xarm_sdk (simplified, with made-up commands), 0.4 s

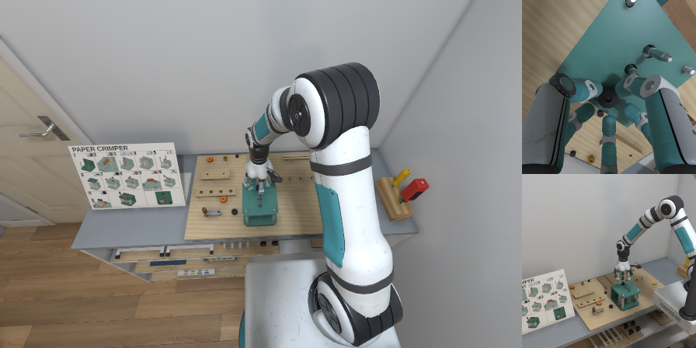R 506 169 162, -7 0 -100, 20 98 -1, 36, tips 0 -26 146, 25 -8 146, 15 21 146, -15 21 146, -25 -9 146. Base. Camera 16 185 905, 59 -3 -81, -5 -100 0
arm.set_servo_cartesian([505.8, 168.5, 162.2, -179.3, -4.1, 168.4])
arm.set_gripper_position(196)
arm.move_thumb(0.0, -26.5, 146.5)
arm.move_index(25.0, -8.4, 146.4)
arm.move_middle(15.3, 21.1, 146.5)
arm.move_ring(-15.4, 21.3, 146.3)
arm.move_little(-24.8, -8.7, 146.1)
base.move(0.0, 0.0, 0.0)

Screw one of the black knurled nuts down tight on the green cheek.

arm.set_servo_cartesian([505.6, 168.7, 159.7, -182.4, -3.1, 216.9])
arm.set_gripper_position(197)
arm.move_thumb(0.0, -26.4, 146.4)
arm.move_index(24.7, -7.8, 146.5)
arm.move_middle(14.5, 20.5, 146.1)
arm.move_ring(-15.5, 21.2, 146.4)
arm.move_little(-24.9, -8.8, 146.1)
base.move(0.1, 0.0, 0.0)
